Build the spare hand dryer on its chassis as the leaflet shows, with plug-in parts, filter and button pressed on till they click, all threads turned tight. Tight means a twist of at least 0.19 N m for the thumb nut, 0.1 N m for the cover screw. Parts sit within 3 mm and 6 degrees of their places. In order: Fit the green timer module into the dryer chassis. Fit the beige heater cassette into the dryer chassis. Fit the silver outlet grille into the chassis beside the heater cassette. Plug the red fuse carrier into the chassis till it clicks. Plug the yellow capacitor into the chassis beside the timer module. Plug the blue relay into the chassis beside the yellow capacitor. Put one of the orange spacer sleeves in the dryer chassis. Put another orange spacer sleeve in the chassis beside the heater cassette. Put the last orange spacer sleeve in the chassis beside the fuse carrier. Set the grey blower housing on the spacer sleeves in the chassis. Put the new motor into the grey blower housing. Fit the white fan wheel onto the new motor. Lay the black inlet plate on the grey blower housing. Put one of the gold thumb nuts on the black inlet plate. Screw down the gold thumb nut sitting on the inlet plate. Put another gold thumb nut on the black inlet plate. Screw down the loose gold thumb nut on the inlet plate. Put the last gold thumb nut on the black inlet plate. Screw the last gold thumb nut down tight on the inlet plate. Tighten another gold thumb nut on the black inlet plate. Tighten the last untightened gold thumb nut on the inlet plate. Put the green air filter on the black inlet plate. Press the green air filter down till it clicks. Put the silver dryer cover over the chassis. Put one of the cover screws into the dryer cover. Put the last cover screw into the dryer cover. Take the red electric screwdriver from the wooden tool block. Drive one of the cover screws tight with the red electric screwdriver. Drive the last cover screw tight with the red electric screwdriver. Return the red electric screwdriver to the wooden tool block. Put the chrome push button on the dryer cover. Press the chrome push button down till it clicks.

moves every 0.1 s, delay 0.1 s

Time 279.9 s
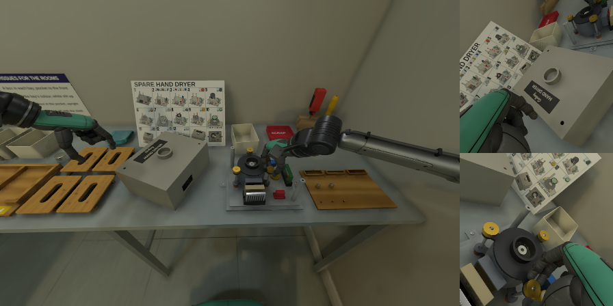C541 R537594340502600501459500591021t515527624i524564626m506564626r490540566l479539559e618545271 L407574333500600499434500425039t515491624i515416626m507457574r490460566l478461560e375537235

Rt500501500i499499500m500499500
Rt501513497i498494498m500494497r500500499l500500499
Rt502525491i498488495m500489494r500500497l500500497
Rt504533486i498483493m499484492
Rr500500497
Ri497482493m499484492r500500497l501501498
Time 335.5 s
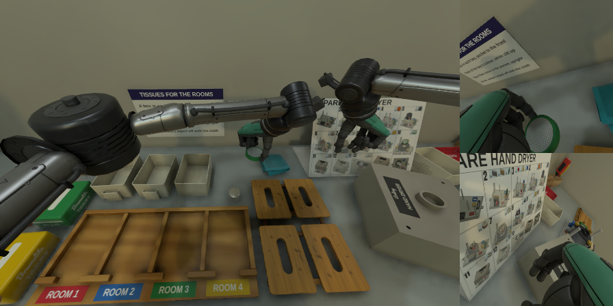C541 R589571341501600500598499519034t515522624i523571625m507572626r490540566l479539560e618519269 L521581343499600499554499416033t515485624i514417625m506455563r490458556l478458551e453533298

L503498497 B480482500
B475476500
B472472501
B469470501
B466468501
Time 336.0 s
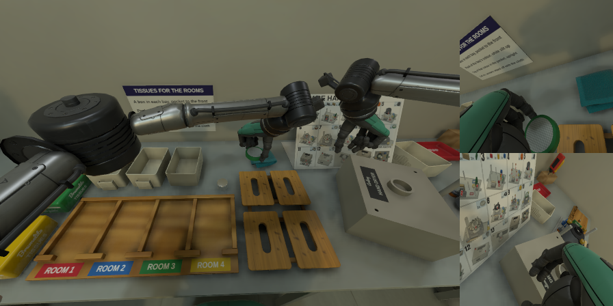C541 R589571341501600500598499519034t515522624i523571625m507572626r490540566l479539560e617519270 L521581343499600499554499416033t515485624i514417625m506455563r490458556l478458551e453533298

B464465500
B463464500
B463465501
B465466501
B467468500
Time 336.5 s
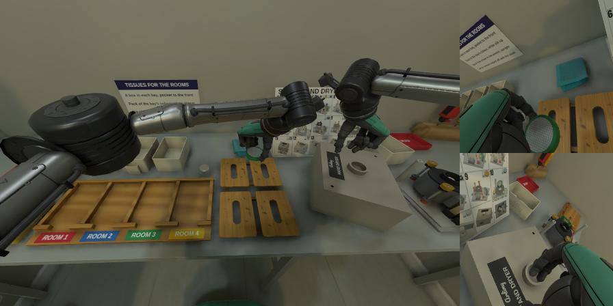C541 R589571341501600500598499519034t515522624i523571625m507572626r490540566l479539560e617519270 L521580343499600499554500416033t515485624i514417625m506455563r490458556l478458551e452533299

B470471500
B473475501
B478479501
B483483500
B488488500
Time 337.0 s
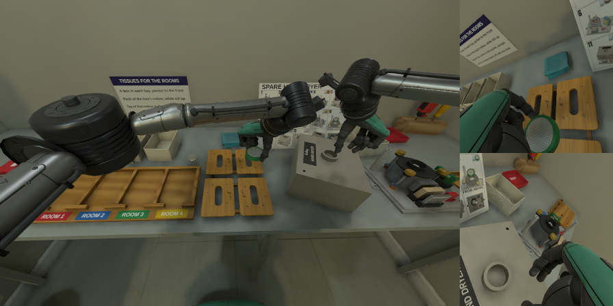C541 R589571341500600500598499519034t515522624i523571625m507572626r490540566l479539560e617519271 L521580343499600499554500416033t515485624i514417625m506455563r490458556l478458551e452533299

B494494500
B498497500
B500495500
Lt500485498i502515499r500499500 B500490500
B501483500
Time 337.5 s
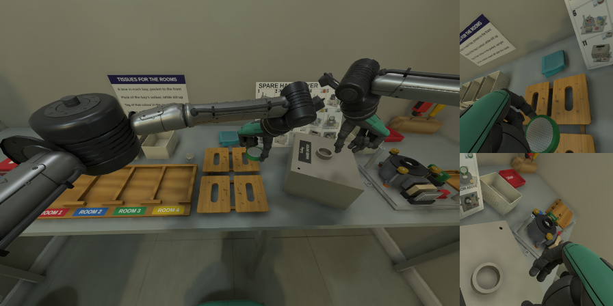C541 R589571341501600500598499519034t515522624i523571625m507572626r490540566l479539560e618519270 L521580343499600499555499416033t515485624i515417625m506455563r490458556l478458551e454533298

B500477500
B500472500
B500468500
B501463500
B500459501
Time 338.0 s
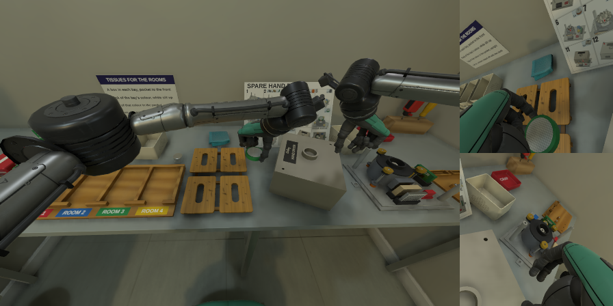C541 R589571341501600500598499519034t515522624i523571625m507572626r490540566l479539560e618519270 L521580343499600499554499416033t514485624i515417625m506455563r490457556l478458551e453533299

B500455501
B500451500
B501448500
B501446500
B501443500
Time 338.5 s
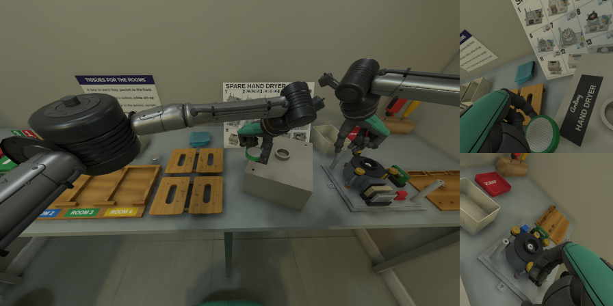C541 R589571341501600500598499519034t515522624i523571625m507572626r490540566l479539560e614519270 L521580343499600499554500416033t514485624i515417625m506455563r490457556l478458551e450533299

B500441500
B500440501
Lt503485498 B500439501
B501439500
B501440500
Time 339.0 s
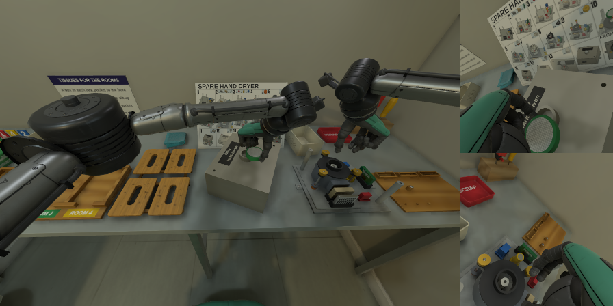C541 R589571341501600500598499519034t515522624i523571625m507572626r490540566l479539560e617519270 L521580343499600499554500416033t515485624i515417625m506455563r490457556l478458551e453533299

B501440500
B500441501
B500443500
B500446500
B501449500
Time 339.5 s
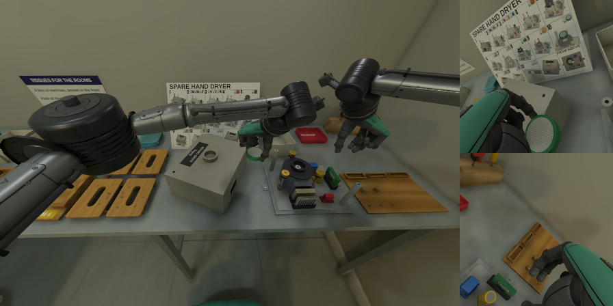C541 R589571341501600500598499519034t515522624i523571625m507572626r490540566l479539560e614519270 L521580343499600499554500416033t516485624i515417625m506455563r490457556l478458551e449533298

B501452501
B501455500
B500459500
B500464500
B500469500
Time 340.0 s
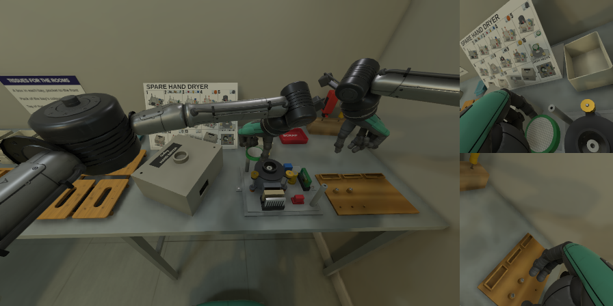C541 R589571341500600500598500519034t515522624i523571625m507572626r490540566l479539560e615519270 L521581343499600499554500416033t516485624i515417625m506455563r490457556l478458551e450533298

B500474500
B500479500
B501484500
B501490500
B500495500
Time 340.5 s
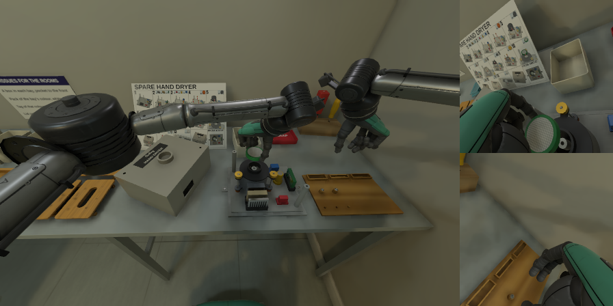C541 R589571341500600500598500519034t515522624i523571625m507572626r490540566l479539560e616519270 L521581343499600499554500416033t516485624i515417625m506455563r490457556l478458551e452533298

hold
hold
hold
Lt500485498
hold
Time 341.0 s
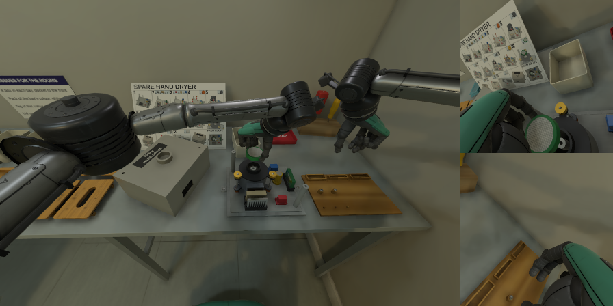C541 R589571341501600500598499519034t515522624i523571625m507572626r490540566l479539560e617519270 L521580343499600499554500416033t516485624i515417625m506455563r490457556l478458551e453533299

hold
hold
L500510499
L502520498500501500500
L503524498
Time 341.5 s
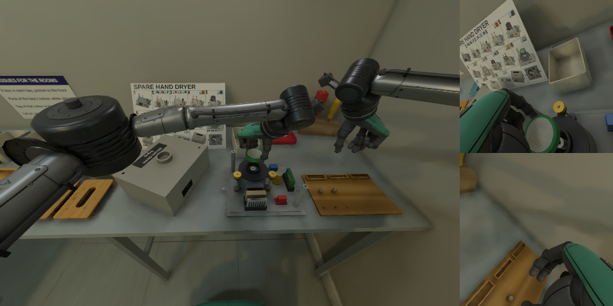C541 R589571341501600500598499519034t515522624i523571625m507572626r490540566l479539560e617519270 L521584343499600499554499416033t515485624i515417625m506455563r490457556l478458551e453534299

L502520499
L501513499
hold
hold
hold
hold
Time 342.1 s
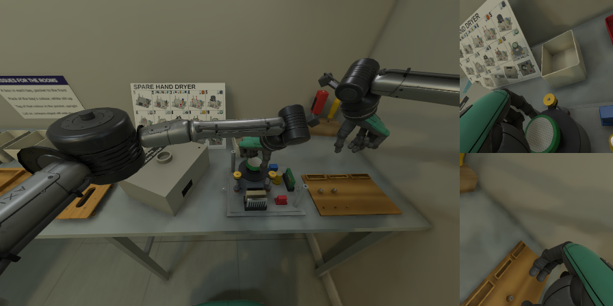C541 R589571341501600500598499519034t515522624i523571625m507572626r490540566l479539560e617519270 L522591342499600499554500416033t515485624i515417625m506455563r490457556l478458551e453538299

L499500499501500500500
L498501499
L498503500501500501500
L499504500
L500504500
L501504500
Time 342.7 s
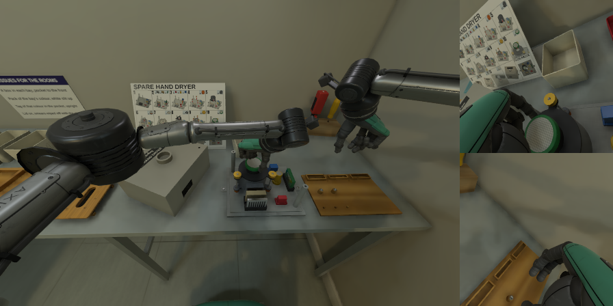C541 R589571341501600500598499519034t515522624i523571625m507572626r490540566l479539560e617519270 L521592342498600500554501416033t515485624i515417625m506455563r490457556l478458551e453539299

L500504500
L500504500
L500504500
L500503499
hold
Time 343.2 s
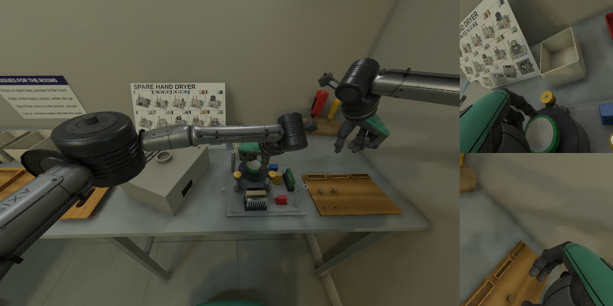C541 R589571341501600500598499519034t515522624i523571625m507572626r490540566l479539560e617519270 L521594342498600500554501416033t515485624i515417625m506455563r490457556l478458551e453540298

hold
L500500500t502485498
hold
L500499500t501492499i500507500
L500497500t499500500i500500501
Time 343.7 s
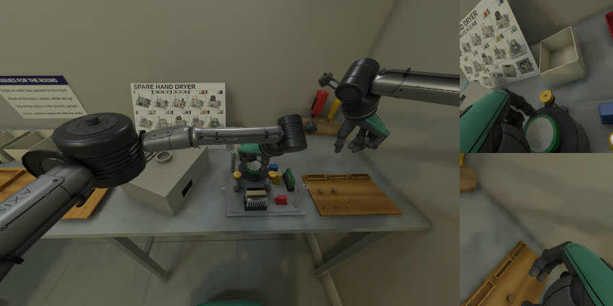C541 R589571341501600500598499519034t515522624i523571625m507572626r490540566l479539560e617519270 L521595342498600500554501416033t516485624i515417625m506455563r490457556l478458551e453540298

Lt499501500i500499500
Lt499502500i500499500
Lt500502500i500499500
Lt500503500i500498500
L500494499501500500500t500507500i500495500m500501504r500501502l500501503
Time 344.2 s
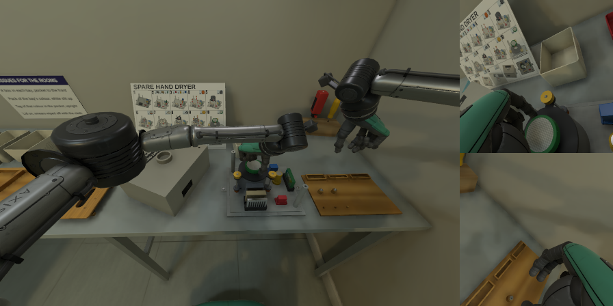C541 R589571341501600500598499519034t515522624i523571625m507572626r490540566l479539560e617519270 L521594342498600500554501416038t515488624i515414626m506455563r490457556l478458551e453540298

L500485499504500501500i500497500m500500506r500502506e499489500
L499482498510500502500i500499500m500500506r500501505l501502506
L500488497518501505500m500500506
L500496496521501506500m500501505r500500502l500500503e505504500
L500501497518500505500i500501500r500500502l500500502e505513499
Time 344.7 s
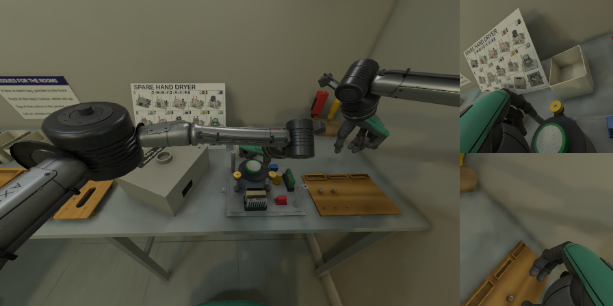C541 R589571341501600500598499519034t515522624i523571625m507572626r490540566l479539560e617519270 L521588343493598519552520417045t515494624i515412626m506456571r490459562l479461557e453536299

L500503498511500503500m500500502r500500502l500500502
L500501499505500501500r500500502
Lr500500502
hold
Lr500501501
Lr500501501
hold
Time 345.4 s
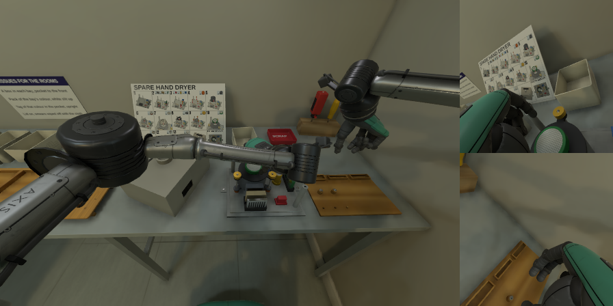C541 R589572341501600500598499519034t515522624i523571625m507572626r490540566l479539560e617519270 L521589342489594533551533421045t515494624i515412626m506456574r490460566l478460559e455540298

L499500501
hold
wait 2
Lt505498501i500497499m500500501
Lt527483500i502482496m499501515r500501505l500500501
Lt550459489i505469490m497472546r498491535l500500517
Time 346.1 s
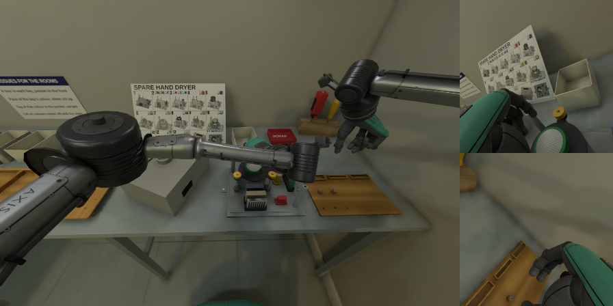C541 R589572341501600500598499519034t515522624i523571625m507572626r490540566l479539560e617519270 L521589343489594533551533421044t518493625i515410625m506457575r490460566l478460559e455540298

Lt551437470i508458481m497419544r494449554l493478541
Lt524426455i509466480m499398514r492404530l481435536
Lt493440460i507477482m501423486r493411501l479423511
Lt482465476i504489489r499449482l487443488
Lt488488493i500499499m500493494l497478487
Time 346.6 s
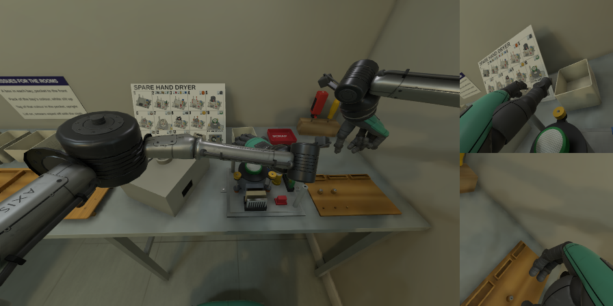C541 R589572341501600500598499519034t515522624i523571625m507572626r490540566l479539560e617519270 L521589343489594533551533421030t563401577i526359599m504354609r482364607l459387594e455540298

Lt496505505i494522518m499521513r502506504
Lt493521512i490556530m499569514r503545516l502516509
Lt482535512i493581522m501596481r505587496l511558510
Lt471544502i497570507m503576454r506584459l517576481
Lt472537494i500538498m502534455r506549451l514557463
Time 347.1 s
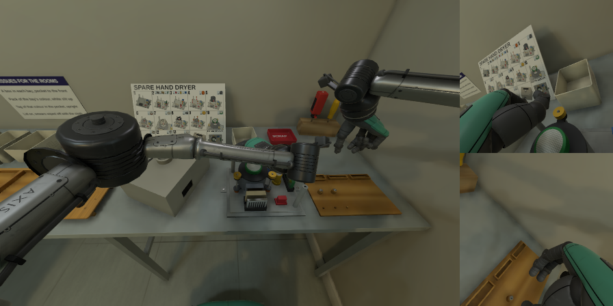C541 R589572341501600500598499519034t515522624i523571625m507572626r490540566l479539560e617519270 L521589343489594533551533421000t542431588i517436628m505450597r488448602l468440599e455540298

Lt481523494l509522462
Lt490511495m500501493r500502491l504502482
Lt496502498i500503499r500500494l501500493
L500502500t498502498i500505499r500500495e500507500
L500507499e501512500
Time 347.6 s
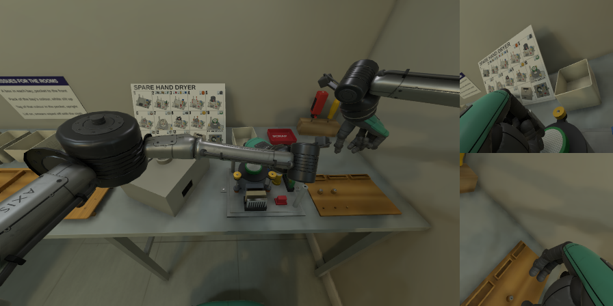C541 R589572341501600500598499519034t515522624i523571625m507572626r490540566l479539560e617519270 L521589343489594533551533421000t522455581i517449625m506456575r490460568l478461560e455540298

L500511499500499501500t499501499e502513499
L501512500e502513498
L501511500e501513498
L500511499e499513498
L499515500i500499500e499514498
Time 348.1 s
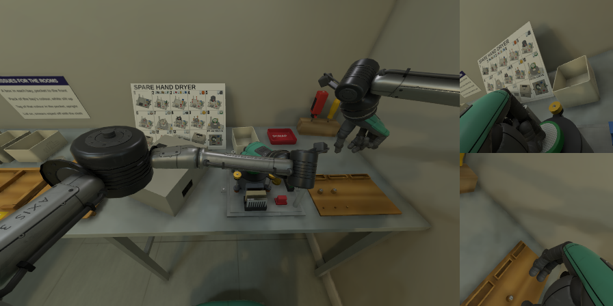C541 R589571341501600500598499519034t515522624i523571625m507572626r490540566l479539560e617519271 L521593343489593534552535422000t521456580i517452625m506456574r490460566l477461560e455547298

L499519501i500499500e499515498
L499520501i500498501e499514498
hold
L498516502
L498511503i500501500
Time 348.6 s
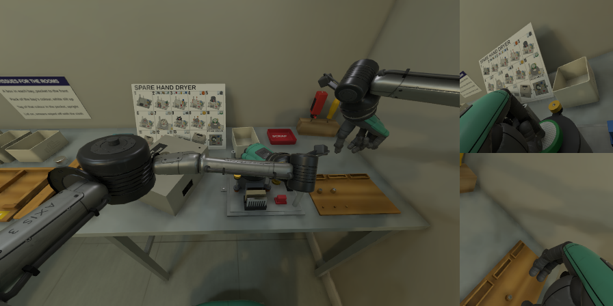C541 R589571341501600500598499519034t515522624i523571625m507572626r490540566l479539560e617519271 L521594343489593535552536422000t521456580i517449625m506456574r490460566l477461560e456550298

L497502504i500503499
L498492503i500503499
L498485502
L499482499e498485502
L500487498e499486502
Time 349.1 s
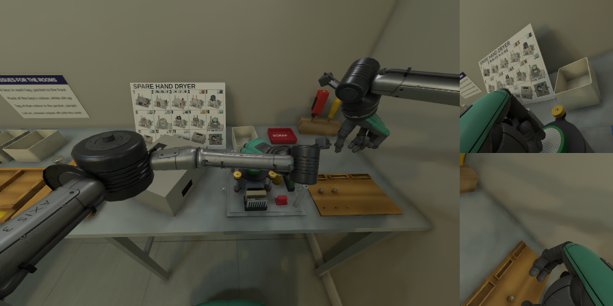C541 R589571341501600500598499519034t515522624i523571625m507572626r490540566l479539560e617519270 L521589342488594533552534421000t521456580i517452624m506456574r490460566l477461560e455546298

hold
hold
hold
hold
Lt500500502i500497501
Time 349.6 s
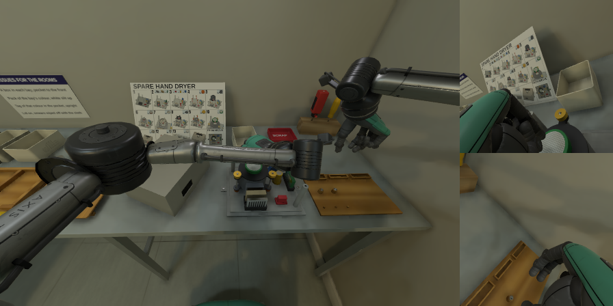C541 R589571341501600500598499519034t515522624i523571625m507572626r490540566l479539560e617519270 L521587342488594533552534421000t521456580i517452624m506456574r490460566l477461560e455544298

Lt499502517i499482504m500499511
Lt497519538i501462504m499489532
Lt495547540i504454500m499461547l501500500
Lt496550525i506461496m501441537
Lt497538506i506477495m501454518
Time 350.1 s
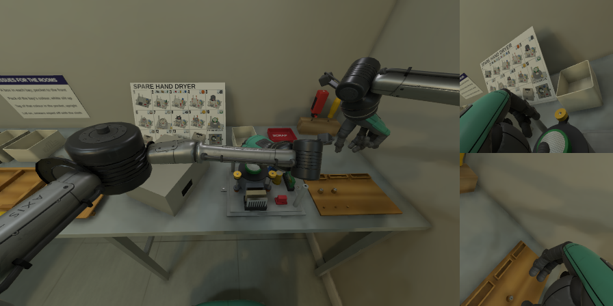C541 R589571341501600500598499519034t515522624i523571625m507572626r490540566l479539560e617519270 L521587342488594533552534421047t517485623i519410628m505434617r490460566l478461560e455544298

Lt499518498m501472502
hold
hold
hold
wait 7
L489495501498500499500t500494501i500504501m500503500
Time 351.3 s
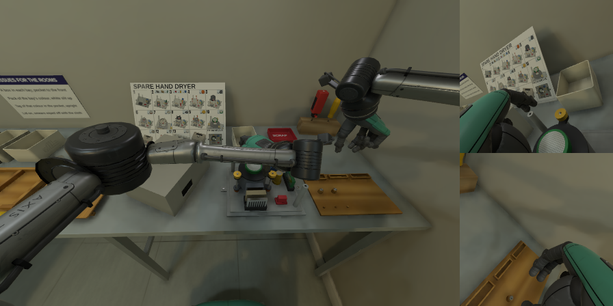C541 R589571341501600500598499519034t515522624i523571625m507572626r490540566l479539560e617519270 L521587342488594533552534421096t515512623i524395624m506394625r490460566l478461560e455544298

L475492502497499499500t500487501i500512501m500508500
L459491504495498498500t500485501i500515501m500513500e461486502
L446494505493498498500t500493500i500507500m500513500e449480499
L440495506492498498500t500496500i500504500m500506500e444477494
L439496506492497498500t500496500i500503500m500501500e443484488
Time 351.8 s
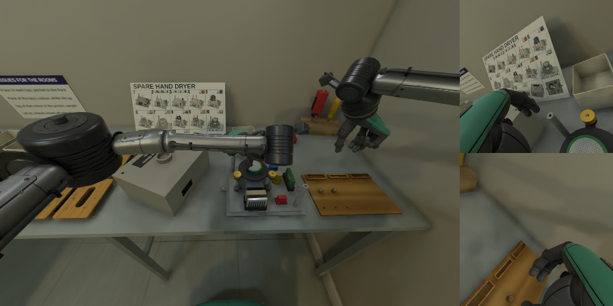C541 R589571341501600500598499519034t515522624i523571625m507572626r490540566l479539560e617519270 L501584343491597524554525420075t515498624i524408625m506408625r490460566l478461560e433537297

L438497506492497497500t500498500i500502500m500501500e445492483
L438498506492497497500e447497479
L438499507492497497500e451499476
L439498507492497498500e455499474
L439499506492497498500e460499472
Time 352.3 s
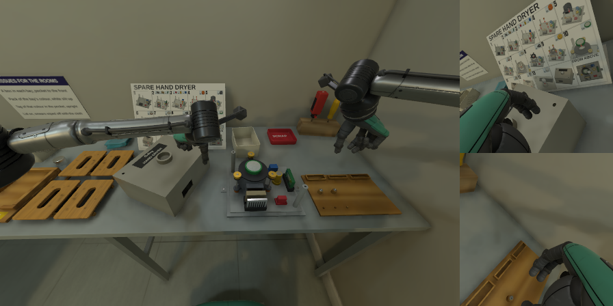C541 R589571341501600500598499519034t515522624i523571625m507572626r490540566l479539560e617519270 L469583346496599509560510421071t516496624i524410625m506410625r490460566l478461560e405535285

L443499506492498497500e467499473
L454499505494498498500
L468500503496498499500
L484500502
hold
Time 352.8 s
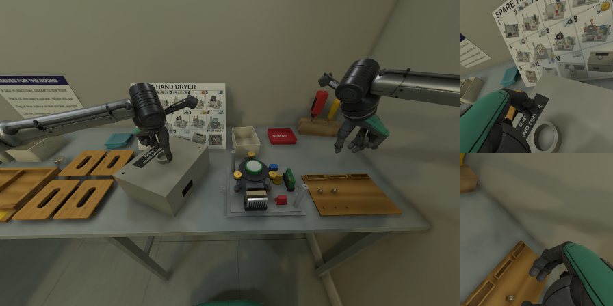C541 R589571341501600500598499519034t515522624i523571625m507572626r490540566l479539560e617519270 L446583348499600499563499422071t516496624i524410625m506410625r490460566l478461560e394535276

hold
L501500499500500500500
L500501499t499496500i500504500m501503500
L500507500t499494500i500506500m501505500
L501514500t500494500i500506500m500505500
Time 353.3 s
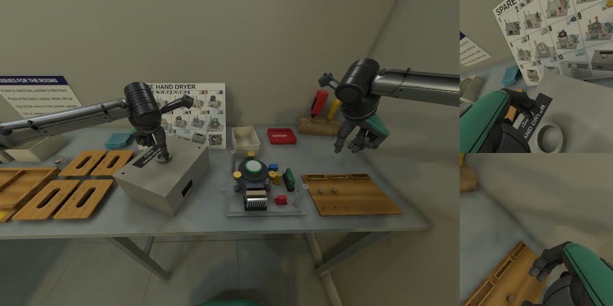C541 R589571341501600500598499519034t515522624i523571625m507572626r490540566l479539560e617519270 L444584348500600498563499422067t515494624i524412625m506411625r490460566l478461560e393536275

L501515500t500494500i500506500m500505500
L500512500501500500500t500495500i500505500m500505500
L500506500t500495500i500505500m500505500
Lt500496500i500505500m500505500
Lt500496500i500505500m500505500
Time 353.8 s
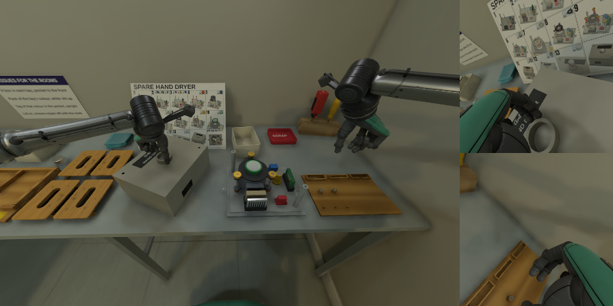C541 R589571341501600500598499519034t515522624i523571625m507572626r490540566l479539560e617519270 L444590348500600499563499422051t515486624i524421625m506419625r490460566l478461560e393538275

L500500500t500501500i500505500m500505500
Li500499500m500505500
Lt500499500i500500501m500499500
Lt501482498i499507499m500505499r500500498l501499498
Lt503467493i498516497m499514496r500500497
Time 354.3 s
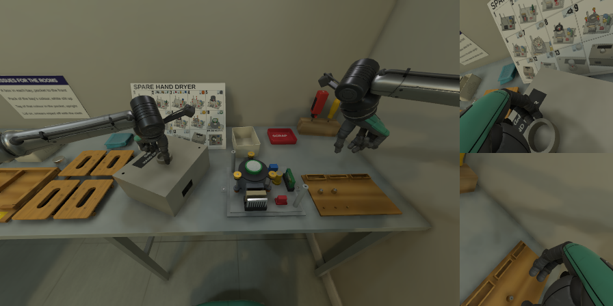C541 R589571341501600500598499519034t515522624i523571625m507572626r490540566l479539560e617519270 L444590348500600499563499422048t515486624i524423626m506423625r490460566l478461560e393538275

Lt504458486i498522494m499521493r500500497l501499497
Lr500500497
Lt504458485i498523494m500522492r500500497l500500498
Lr500500497l500500498
Lr500500497l500500498
hold
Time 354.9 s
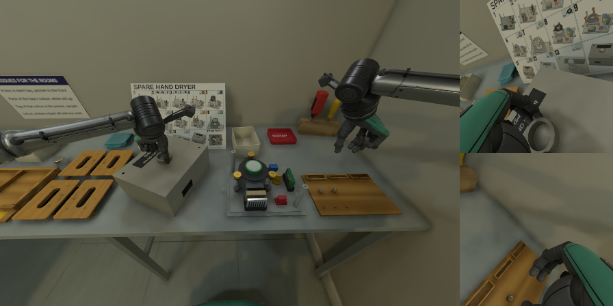C541 R589571341501600500598499519034t515522624i523571625m507572626r490540566l479539560e617519270 L444590348500600499563499422043t515483624i524425625m506425625r490460561l479460555e393538275

L500498500r500499497l500499498
L500488500
L502474500500501500500
L506456500501502500500r499499499l500499498e501482501
L511442498501504500500e505477504
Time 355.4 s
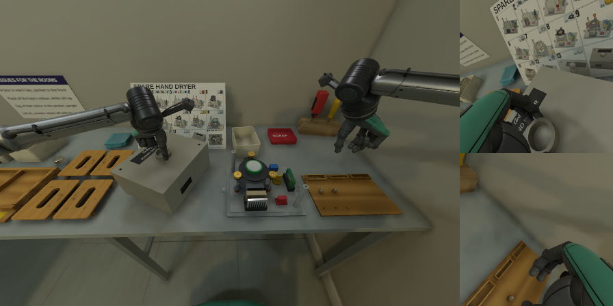C541 R589571341501600500598499519034t515522624i523571625m507572626r490540566l479539560e617519270 L445581348500600499562499422043t515483624i524425625m507424625r490459557l478459553e394534275

L518439496500507500500e508477506
L526443496500510500500r500499499e513477509
L536450495500514501500
L543457494500517501500
L550467493500520500500
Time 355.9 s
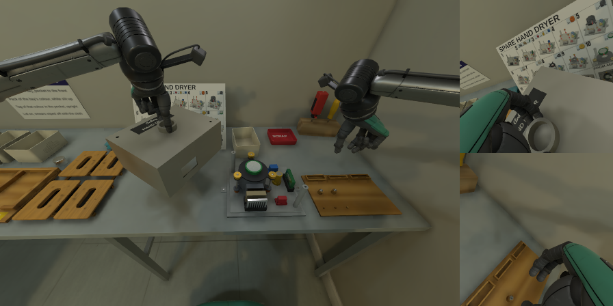C541 R589572341501600500598499519034t515522624i523571625m507572626r490540566l479539560e617519270 L459556347499600499547499412043t515483624i524425625m507425625r490458556l478458551e399525279

L555475493500521499500
L558484493500522499500e526490515
L559491492501523500500e528493515
L560497492501524499500e527497514
L560502492500523499500e531501515
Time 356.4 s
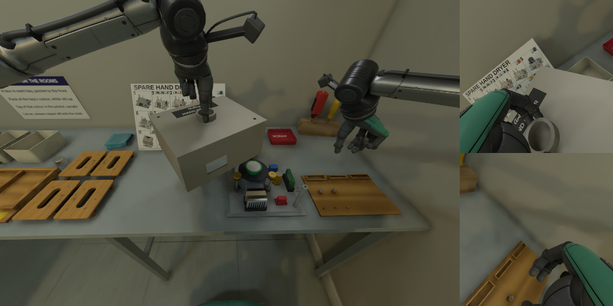C541 R589572341501600500598499519034t515522624i523571625m507572626r490540566l479539560e617519270 L489547343499600499508499400043t515483624i524425625m507425625r490458556l478458551e412520288

L559505493500523499500e532503514
L559508493500523499500e531505512
L557512492500522499500e532508511
L553513492500521499500e531508509
L542512495501516499500e524507506
